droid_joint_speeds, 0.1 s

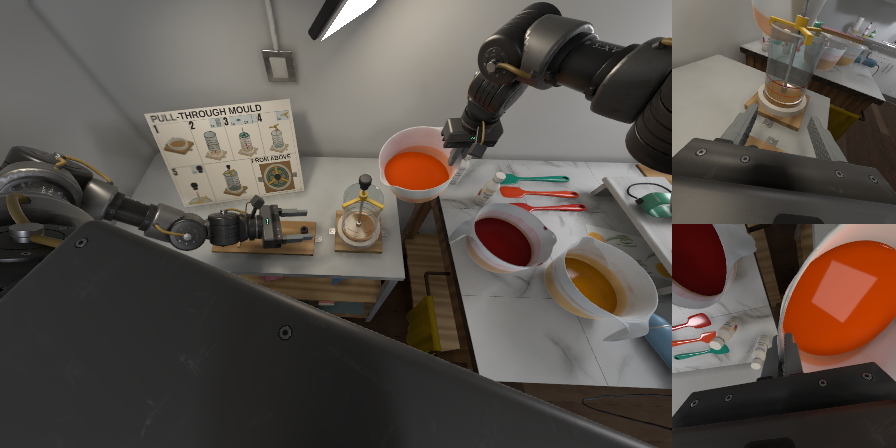R joints 99 2 -111 58 -74 12 127, 663 -94 247, 14 -2 -99, -33 94 -6, 4. L joints 46 67 -111 115 28 6 -133, 411 232 115, 56 -77 -31, -81 -58 0, 70. Torso joints 887. Base. Head 21 59. Camera 115 24 706, 48 19 -86, 36 -93 0

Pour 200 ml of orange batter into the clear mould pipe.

[0.05, 0.08, -0.05, 0.09, 0.12, 0.11, 0.06, 1.00, 0.02, 0.00, 0.01, 0.04, -0.02, -0.04, 0.00, 0.36, -0.009, 0.000, 0.000, 0.00, 0.00, 0.00]
